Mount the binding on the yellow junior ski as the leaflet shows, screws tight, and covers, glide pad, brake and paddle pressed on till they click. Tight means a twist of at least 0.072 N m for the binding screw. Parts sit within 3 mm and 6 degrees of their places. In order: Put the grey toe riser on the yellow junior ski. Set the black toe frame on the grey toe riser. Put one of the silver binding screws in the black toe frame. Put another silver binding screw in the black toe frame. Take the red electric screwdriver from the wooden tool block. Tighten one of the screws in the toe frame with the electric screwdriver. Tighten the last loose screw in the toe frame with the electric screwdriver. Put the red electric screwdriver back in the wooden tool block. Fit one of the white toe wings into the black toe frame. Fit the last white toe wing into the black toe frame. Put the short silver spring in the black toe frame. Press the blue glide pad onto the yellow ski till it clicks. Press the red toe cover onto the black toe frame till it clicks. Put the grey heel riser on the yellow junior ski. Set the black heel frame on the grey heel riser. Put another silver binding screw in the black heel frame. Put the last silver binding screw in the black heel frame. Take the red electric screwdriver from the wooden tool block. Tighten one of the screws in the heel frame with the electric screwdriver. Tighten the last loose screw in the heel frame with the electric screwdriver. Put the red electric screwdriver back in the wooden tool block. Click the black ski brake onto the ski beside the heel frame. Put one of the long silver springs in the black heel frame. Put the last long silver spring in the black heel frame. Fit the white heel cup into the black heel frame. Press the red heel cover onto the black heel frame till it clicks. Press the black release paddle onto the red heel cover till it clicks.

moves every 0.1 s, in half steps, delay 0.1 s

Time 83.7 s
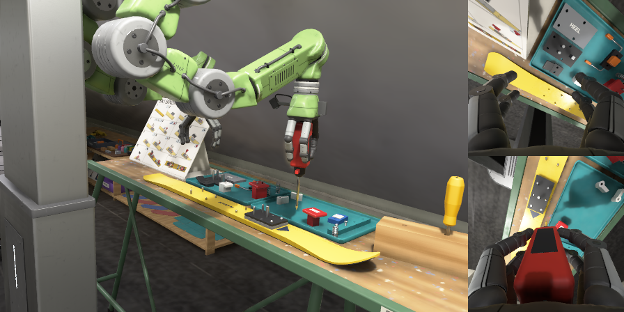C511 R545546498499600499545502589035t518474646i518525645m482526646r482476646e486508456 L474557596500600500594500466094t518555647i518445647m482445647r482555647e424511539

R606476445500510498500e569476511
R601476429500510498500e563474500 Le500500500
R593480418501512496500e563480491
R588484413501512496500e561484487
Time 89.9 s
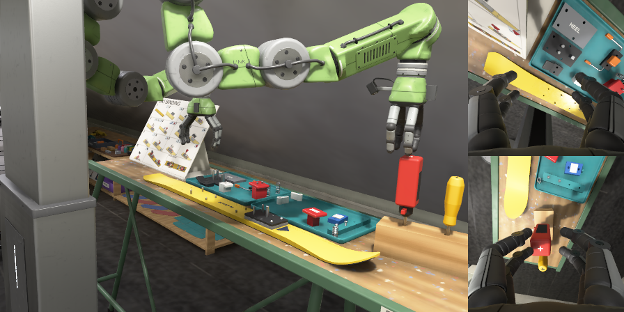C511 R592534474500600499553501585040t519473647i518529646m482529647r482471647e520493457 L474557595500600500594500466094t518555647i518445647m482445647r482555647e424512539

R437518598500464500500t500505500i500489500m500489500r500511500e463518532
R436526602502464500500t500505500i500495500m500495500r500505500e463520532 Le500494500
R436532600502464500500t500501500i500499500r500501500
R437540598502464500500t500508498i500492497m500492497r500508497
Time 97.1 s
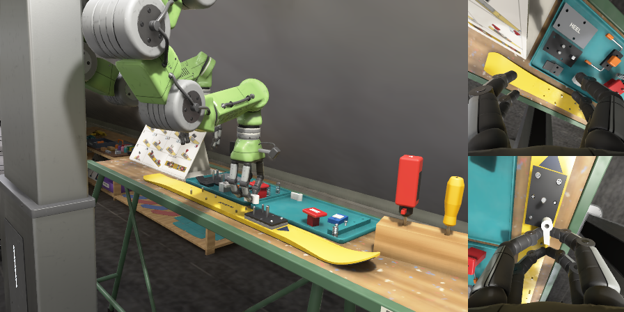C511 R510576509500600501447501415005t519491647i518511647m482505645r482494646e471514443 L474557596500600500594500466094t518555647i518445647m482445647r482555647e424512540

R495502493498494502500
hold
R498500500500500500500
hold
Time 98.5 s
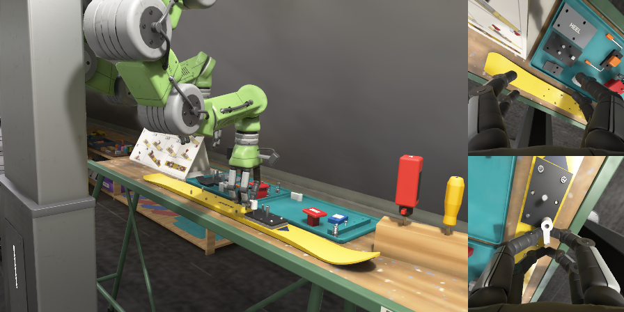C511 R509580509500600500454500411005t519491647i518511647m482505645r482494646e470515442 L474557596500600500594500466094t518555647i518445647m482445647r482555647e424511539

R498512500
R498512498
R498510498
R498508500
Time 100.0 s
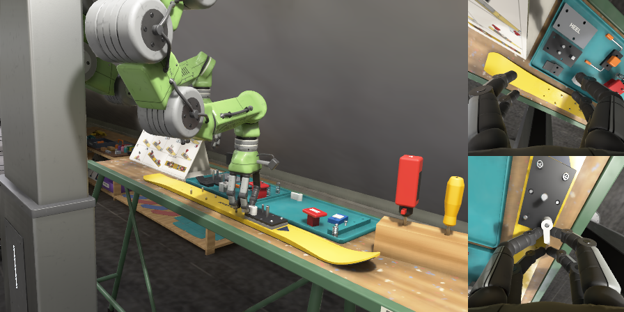C511 R509583509500600500454500411010t519488647i518514647m482507646r482492646e470516442 L474557596500600500594500466094t518555647i518445647m482445647r482555647e424511539

R516458521502502500500i500502499
R534462545503506505500m500505501r500495501
R556474572505510507500m500503501
R571486589504512509500
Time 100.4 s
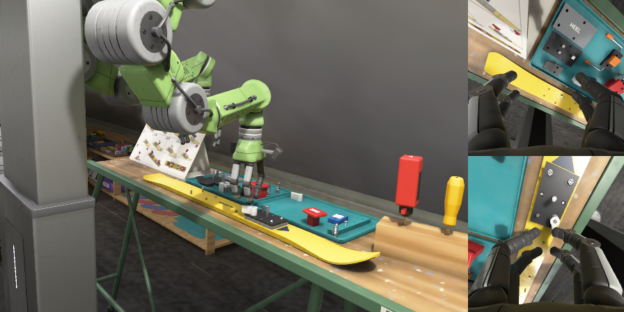C511 R512575513498600501452500412018t519484646i518517646m482515646r482485646e473515447 L474557595500600500594500466094t518555647i518445647m482445647r482555647e424511539

R578496596504514509500
R577498598506514509500
R575498598509514508500
R574496595509514508500
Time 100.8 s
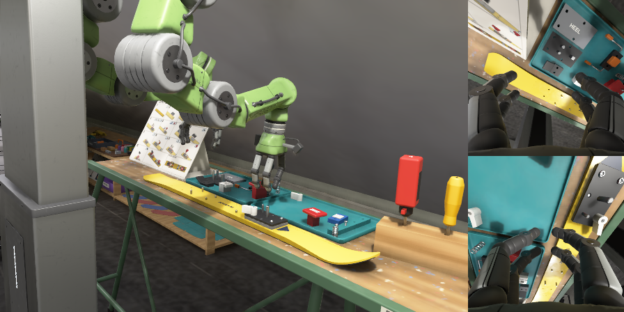C511 R528574533491600504444498417018t519483646i518517646m482516647r482484647e488514468 L474557596500600500594500466094t518555647i518445647m482445647r482555647e424511539

R570498591509514506500
R565500586509512506500
R554506569509510504500
R543510551508508501500
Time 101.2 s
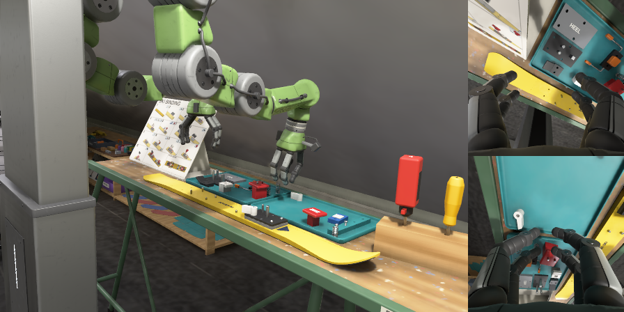C511 R542574552486599509437498423018t519483646i518517646m482516647r482484647e503509486 L474557596500600500594500466094t518555647i518445647m482445647r482555647e424511539

R526516533506506501500e531478530
R516514521e520484522 Le502496502
R504510509
R500504500502502498500
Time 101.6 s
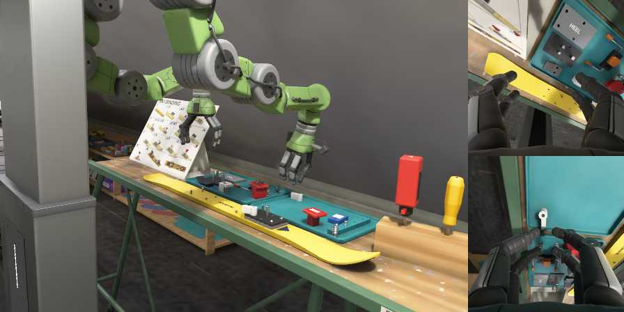C511 R549577561484598513434499425018t519483646i518517646m482516647r482484647e511504493 L474557596500600500594500466094t518555647i518445647m482445647r482555647e424511539

hold
hold
R498514500
R498526500500502500500
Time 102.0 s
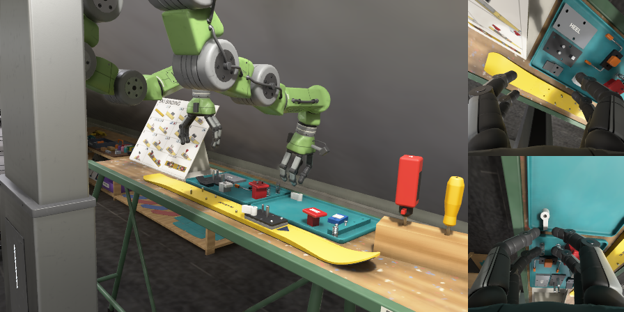C511 R549577561485598514433500426018t519483646i518517646m482516647r482484647e511504493 L474557596500600500594500466094t518555647i518445647m482445647r482555647e424511539

R498534500
R498534498
R498532498
R498524498
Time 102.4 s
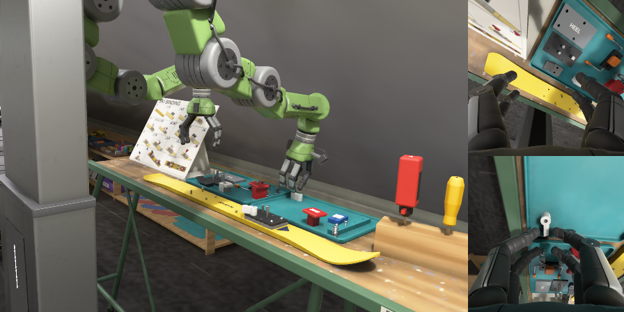C511 R549584562484598514433500426018t519483646i518517646m482516647r482484647e511506494 L474557596500600500594500466094t518555647i518445647m482445647r482555647e424511539

R498512498
hold
hold
hold
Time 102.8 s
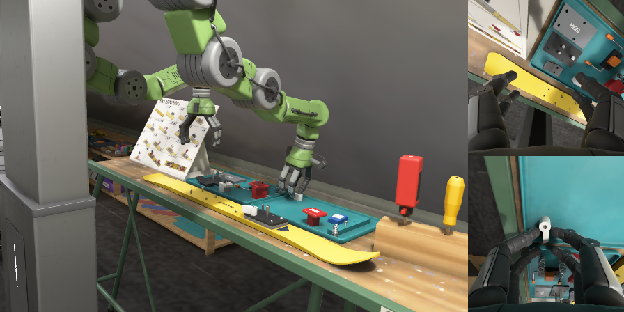C511 R549588562485598514432500426018t519483646i518517646m482516647r482484647e512506495 L474557596500600500594500466094t518555647i518445647m482445647r482555647e424511539

Rt500504500i500496500m500495500r500505500
hold
Rt500504500i500496500m500495500r500505500
Rt500504500i500496500m500494500r500506500
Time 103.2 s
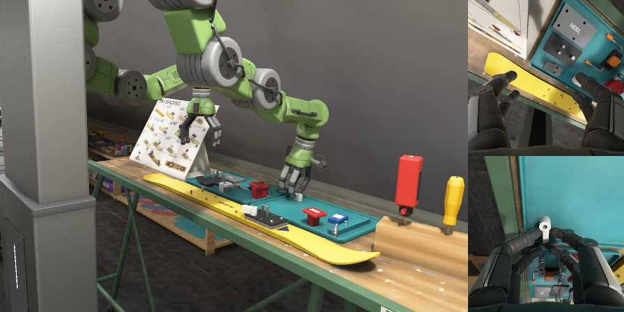C511 R549588562485598514432500426011t519487646i518514646m482512647r482487647e512507495 L474557596500600500594500466094t518555647i518445647m482445647r482555647e424511539

Rt500504500i500496500m500495500r500505500
Rt500504500i500495500m500494500r500506500
Rt500501499i500498499m500498499r500502499
Rt500505497i500492496m500493496r500507496
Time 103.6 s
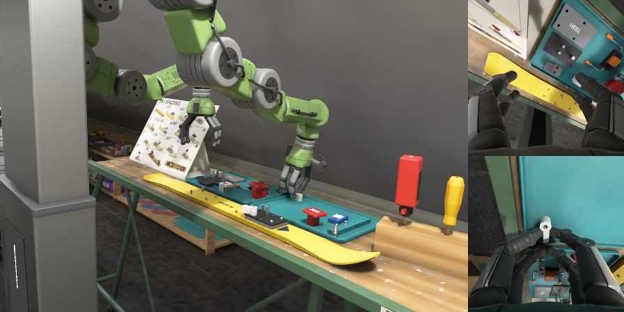C511 R549588562485598514432500426007t519489647i518512647m482507647r482493647e512507495 L474557596500600500594500466094t518555647i518445647m482445647r482555647e424511539

Rt500509495i500486493m500488493r500512493
Rt500512495i500484493m500485492r500515492
R498494498
R498488498
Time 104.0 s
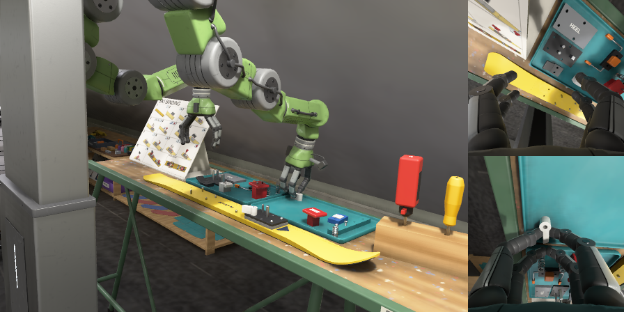C511 R549588562485598514432500426005t519490646i518511646m482505645r482494645e512507495 L474557596500600500594500466094t518555647i518445647m482445647r482555647e424511539

R498484498
R498484498
R497482493500502500500
R492478486500504500500
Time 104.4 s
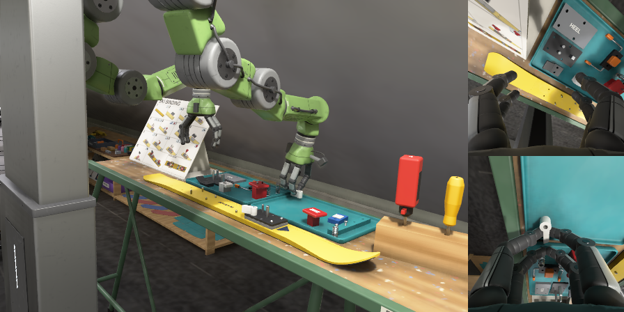C511 R549585562485598514432500426005t519490646i518511646m482505645r482494645e511506494 L474557596500600500594500466094t518555647i518445647m482445647r482555647e424511539

R481476472500508500500
R470472456500512500500
R456472433500518500500
R443470414500524502500
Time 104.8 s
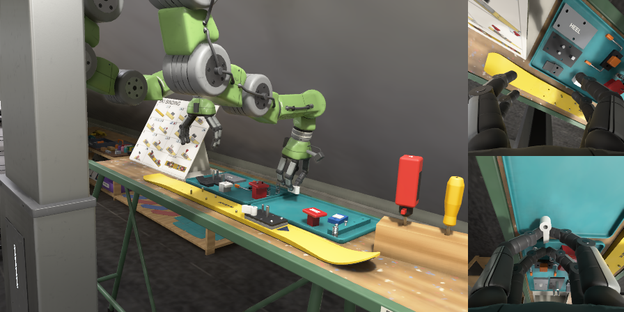C511 R545580555486598515427501431005t519490646i518511646m482505645r482494645e506510488 L474557596500600500594500466094t518555647i518445647m482445647r482555647e424511539

R433474402500528502500
R431478400500528502500
R433484400498528502500
R436488407497528504500
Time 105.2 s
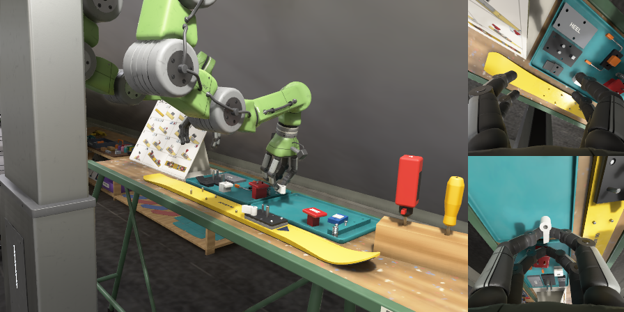C511 R532574536490598519415502447005t519490646i518511646m482505645r482494645e490517467 L474557596500600500594500466094t518555647i518445647m482445647r482555647e424511539

R444494418497524504500
R455500435498518502500
R468506453498514502500
R478510467498510502500
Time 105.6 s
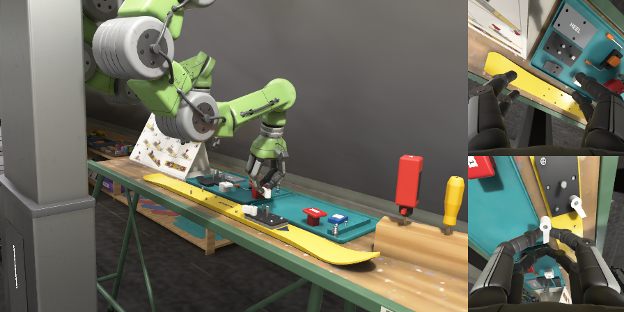C511 R521573520493598520408501461005t519490646i518511646m482505645r482494645e477519451 L474557596500600500594500466094t518555647i518445647m482445647r482555647e424511539

R486510479500506502500
hold
hold
R498498498
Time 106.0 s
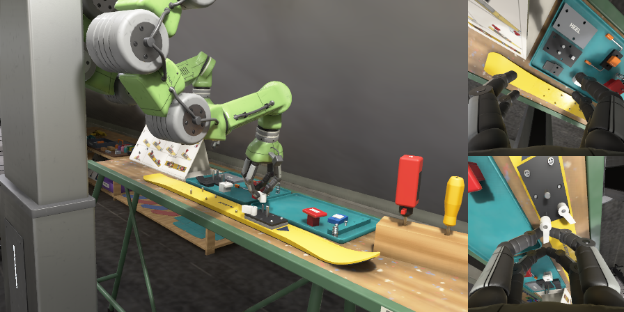C511 R519575517492598520406500465005t519490646i518511646m482505645r482494645e473520447 L474557596500600500594500466094t518555647i518445647m482445647r482555647e424511539

hold
R498502498498500500500
R500508498498502500500
R500510498498502500500
R500510498
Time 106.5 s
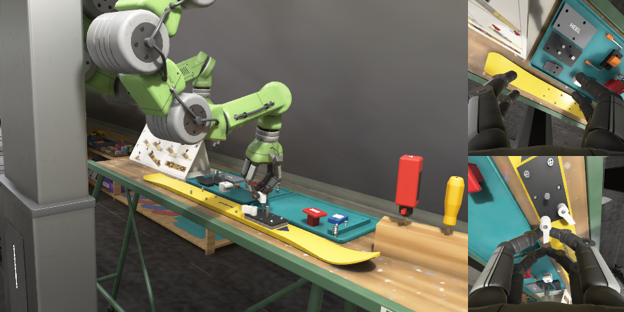C511 R519575517492598519406500465005t519490646i518511646m482505645r482494645e473520447 L474557596500600500594500466094t518555647i518445647m482445647r482555647e424511539

R500510500
R498510500
R498510500
R498512498
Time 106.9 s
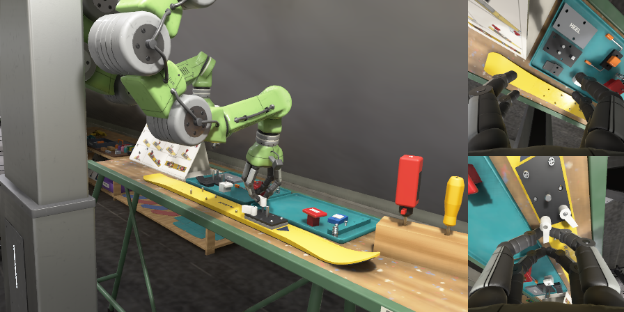C511 R519578517493598518406499465005t519490646i518511646m482505645r482494645e473521447 L474557596500600500594500466094t518555647i518445647m482445647r482555647e424511539

R498512498
R498510498
R498510498
R498510498
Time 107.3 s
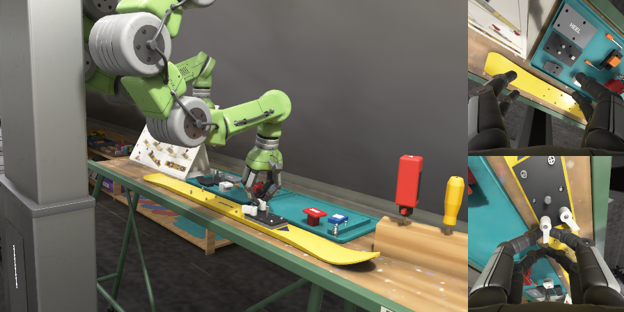C511 R519580517493598518406499465005t519490646i518511646m482505645r482494645e473521447 L474557596500600500594500466094t518555647i518445647m482445647r482555647e424511539

R498508500
R500504500
hold
hold
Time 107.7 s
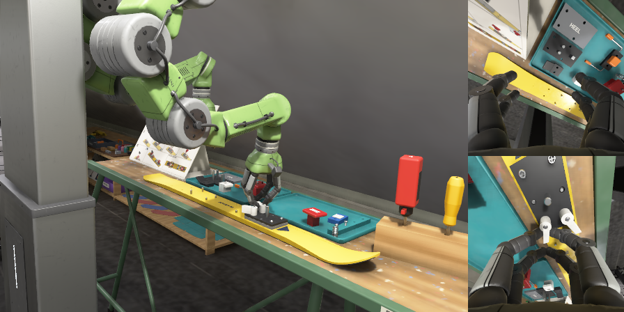C511 R519582517493598518406499465005t519491646i518511646m482505645r482494645e473522447 L474557596500600500594500466094t518555647i518445647m482445647r482555647e424511539

Rt500509496i500486494m500488494r500512494
R498498498t500504499i500493498m500494498r500506498
Rt500499500i500501500m500501500r500499500
R498496498
Rt500499500i500502500m500502500r500498500
R498494500t500498500i500502500m500502500r500498500
R498486500t500496500i500504500m500504500r500496500
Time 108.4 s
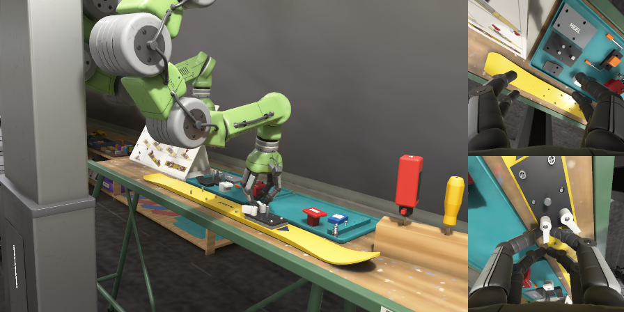C511 R519582517493598518406499465009t519489646i518514647m482508646r482492646e473522447 L474557596500600500594500466094t518555647i518445647m482445647r482555647e424511539

R500478500t500495500i500504500m500507500r500493500
R500478498t500497500i500502500m500507501r500493501
R498480498
R498486498m500503501
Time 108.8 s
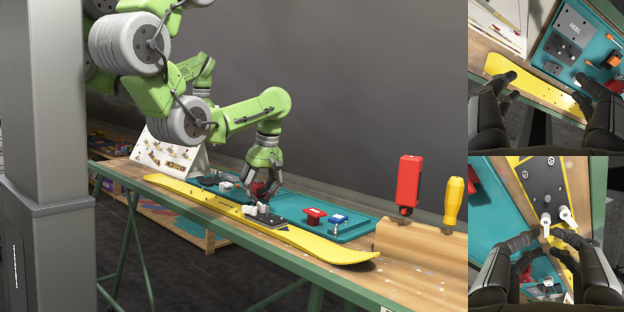C511 R519578517493598519406500465017t519484646i518517647m482514646r482486646e473521447 L474557596500600500594500466094t518555647i518445647m482445647r482555647e424511539

Rm500502500r500498500
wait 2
Rt500497501i500503501m500503501r500497501
Rt500483505i500516505m500517505r500484505
Rt500463505i500537505m500537505r500463505
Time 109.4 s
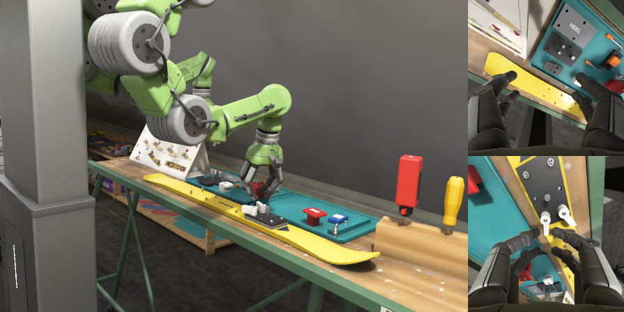C511 R519576517493598518406499465018t519483647i518517647m482517647r482483646e473520447 L474557596500600500594500466094t518555647i518445647m482445647r482555647e424511539

Rt500454501i500549500m500549500r500451500
Rt500461495i500542495m500542495r500458495
Rt500475494
hold
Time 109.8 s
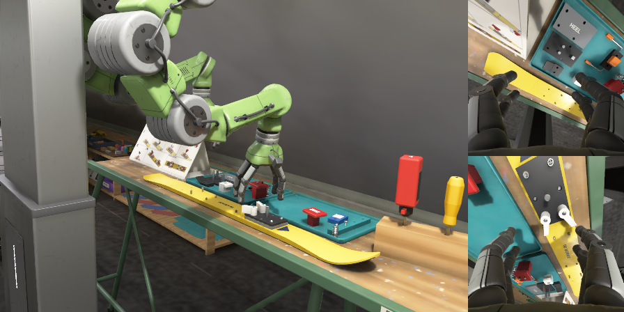C511 R519576517493598518406499465111t519437650i518563650m482563650r482437650e473520447 L474557596500600500594500466094t518555647i518445647m482445647r482555647e424511539

Rr500496499
hold
Rt499503501i500499500m500499500r500501500
R507494493t499515500i500493500m500493500r500508500e502490502
